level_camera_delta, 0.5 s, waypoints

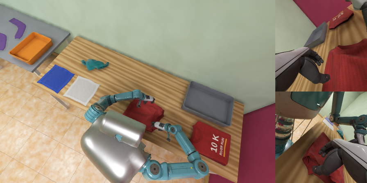R 258 1204 242, -5 100 2, -85 -5 52, 44, tips 15 17 124, 21 76 125, 4 76 125. L 196 1182 467, 9 100 2, -98 9 -17, 43, tips 15 -17 125, 21 -76 125, 5 -76 125. Base. Camera 1296, 7 90 44, 100 -8 0

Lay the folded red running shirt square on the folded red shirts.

R476504509500500500501t500500500i500501500m500500500 L618519458501568503501t500500500i500500500m500500500
